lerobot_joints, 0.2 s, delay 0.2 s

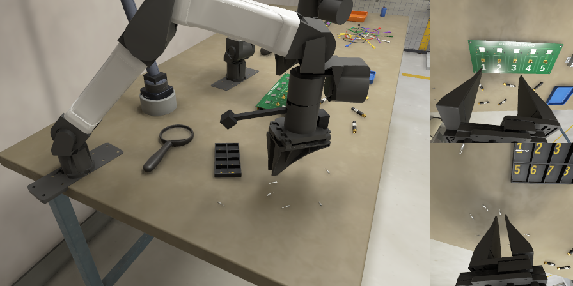R joints 32 44 62 73 90 -18, 419 -88 37, 1 0 -100, -77 63 0, 15. L joints 15 -1 109 74 92 15, 265 241 107, -3 4 -100, -1 100 4, 75. Camera 633 -535 436, -51 64 -57, 79 62 -2
{"right_j1.pos": 32.4, "right_j2.pos": 44.3, "right_j3.pos": 62.1, "right_j4.pos": 73.1, "right_j5.pos": 90.1, "right_j6.pos": -18.2, "right_grip.pos": 21, "left_j1.pos": 14.6, "left_j2.pos": -1.2, "left_j3.pos": 109.4, "left_j4.pos": 74.2, "left_j5.pos": 91.9, "left_j6.pos": 15.0, "left_grip.pos": 100}

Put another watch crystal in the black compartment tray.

{"right_j1.pos": 32.0, "right_j2.pos": 45.7, "right_j3.pos": 61.4, "right_j4.pos": 72.6, "right_j5.pos": 90.2, "right_j6.pos": -14.8, "right_grip.pos": 21, "left_j1.pos": 14.6, "left_j2.pos": -1.2, "left_j3.pos": 109.4, "left_j4.pos": 74.2, "left_j5.pos": 91.9, "left_j6.pos": 15.0, "left_grip.pos": 100}
